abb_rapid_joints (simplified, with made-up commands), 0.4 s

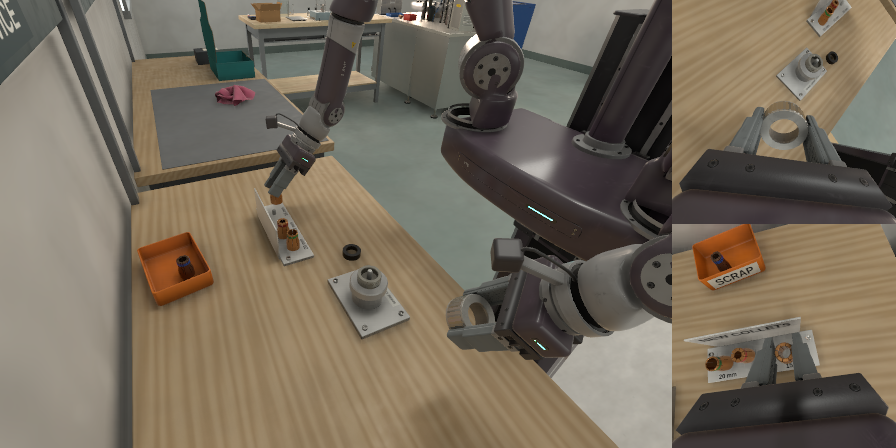R joints 38 21 60 86 128 29 16, 446 -385 93, 62 0 -78, 0 -100 0, 25. L joints 20 -10 67 105 65 41 49, 333 145 177, 19 -57 -80, -81 -55 20, 54. Torso joints 842. Base. Camera 610 321 539, -34 -71 -61, -91 41 2
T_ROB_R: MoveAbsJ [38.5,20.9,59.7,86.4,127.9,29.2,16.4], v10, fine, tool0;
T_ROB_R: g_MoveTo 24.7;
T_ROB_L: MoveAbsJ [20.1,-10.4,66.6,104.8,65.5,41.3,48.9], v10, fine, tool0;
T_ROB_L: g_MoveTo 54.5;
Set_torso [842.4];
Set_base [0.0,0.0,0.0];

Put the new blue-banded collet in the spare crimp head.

T_ROB_R: MoveAbsJ [34.7,6.3,59.8,102.6,119.4,31.9,16.2], v300, fine, tool0;
T_ROB_R: g_MoveTo 0.0;
T_ROB_L: MoveAbsJ [20.2,-10.3,66.6,104.8,65.5,41.3,48.9], v10, fine, tool0;
T_ROB_L: g_MoveTo 44.4;
Set_base [-0.1,-0.1,0.0];
